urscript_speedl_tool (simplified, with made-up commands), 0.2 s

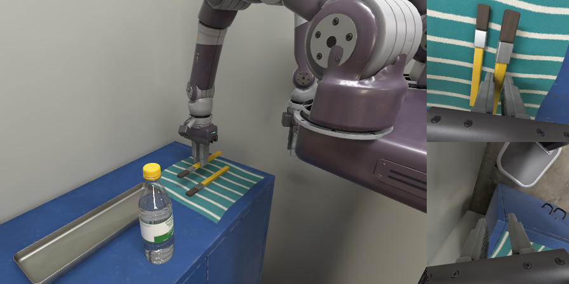R 254 352 713, 0 100 0, -7 0 -100, 33. L -33 395 709, 0 100 -1, -79 0 61, 17. Base. Camera 456, 1 42 91, 100 -2 0

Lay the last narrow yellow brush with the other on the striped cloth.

right: speedl(in_tool([-0.001, 0.001, 0.000, 0.00, 0.00, 0.00]), a=5)
right: rq_move(166)
left: speedl(in_tool([-0.115, -0.009, 0.001, 0.03, 0.01, 0.17]), a=5)
left: rq_move(255)
set_base([0.008, 0.027, 0.18])
